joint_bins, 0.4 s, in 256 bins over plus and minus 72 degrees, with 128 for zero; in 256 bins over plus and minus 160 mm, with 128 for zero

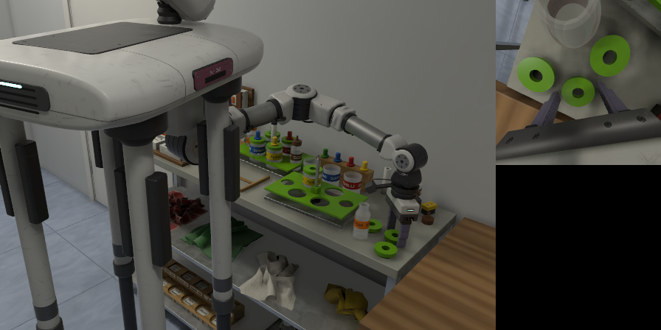R joints 24 98 101 92 82 79 -54, 434 -515 19, 0 1 -100, 87 49 0, 71. Torso joints 599. Base. Camera -710 -616 709, 82 39 -42, 44 -90 2

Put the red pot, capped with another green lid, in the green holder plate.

128 128 128 128 128 128 128 72 128 128 128 128
